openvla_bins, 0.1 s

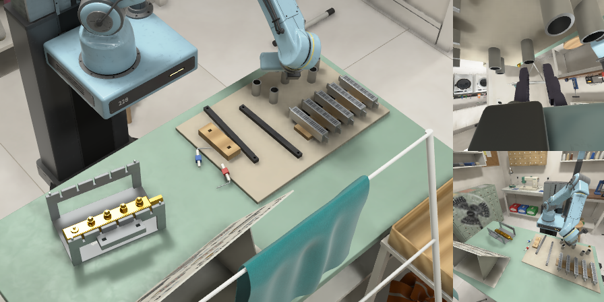R 156 -209 1901, -5 11 99, -100 3 -5, 22. Camera 1369, 3 -66 -75

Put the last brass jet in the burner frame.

135 113 139 110 119 113 79
